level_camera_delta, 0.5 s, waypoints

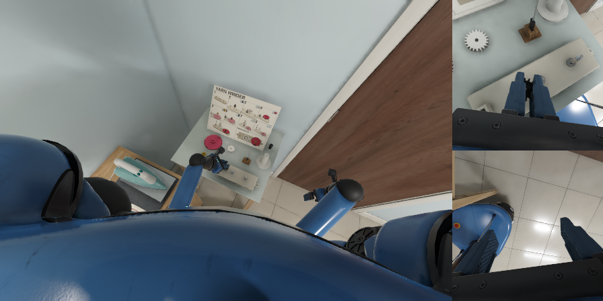R 424 733 140, 8 99 8, 100 -8 -2, 94. L -1 800 335, 56 79 27, 43 0 -90, 13. Base. Head 9 62. Camera 905, 0 88 47, 100 0 0

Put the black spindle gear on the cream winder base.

R500500500 L498512500500499501487 B500500500 E499500
